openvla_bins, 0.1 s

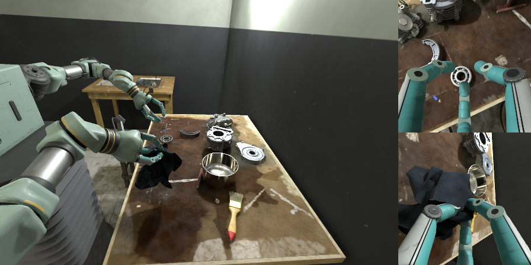R -133 61 570, 55 24 80, 84 -10 -54, 3, tips 0 -8 148, 7 6 149, -8 7 148. L -199 -74 903, 66 71 23, 2 28 -96, 35, tips 0 26 147, 22 -13 147, -22 -13 147. Camera 556, 5 -86 -51

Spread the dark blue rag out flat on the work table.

131 118 119 129 129 127 24 128 128 128 128 128 128 128 128 128 128 128 128 128 128 128 62 128 128 128 128 128 128 128 128 128
